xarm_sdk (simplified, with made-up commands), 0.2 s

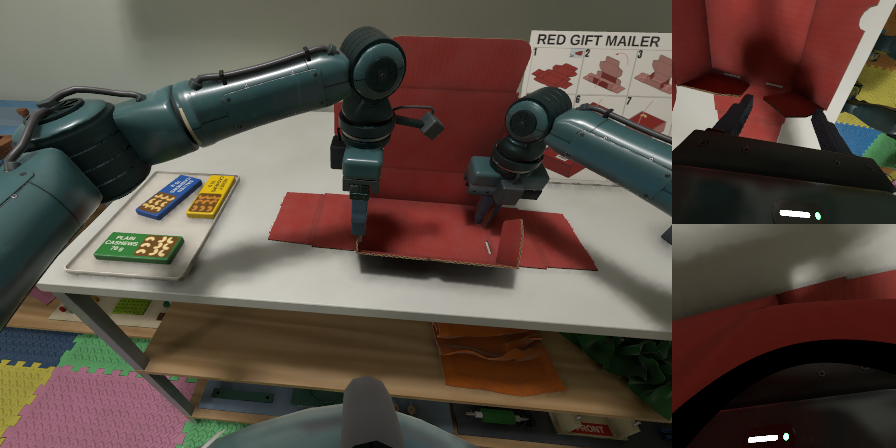R 562 -232 16, 13 -1 -99, -5 -100 0, 2. L 481 1 90, 5 0 -100, -100 5 -5, 82. Base. Head 5 43. Camera 107 8 395, 73 6 -68, 9 -100 0
right.set_servo_cartesian([561.9, -231.7, 15.8, 179.9, -7.4, -2.9])
right.set_gripper_position(19)
left.set_servo_cartesian([480.7, 0.7, 89.5, -177.4, 0.0, -93.2])
left.set_gripper_position(635)
base.move(0.0, 0.0, 0.0)
head.move(4.9, 43.0)

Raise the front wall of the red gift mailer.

right.set_servo_cartesian([562.6, -232.2, -7.9, 179.2, -6.5, -1.9])
right.set_gripper_position(0)
left.set_servo_cartesian([508.9, 0.7, 86.8, -177.1, 0.0, -92.6])
left.set_gripper_position(537)
base.move(0.2, 0.0, 0.0)
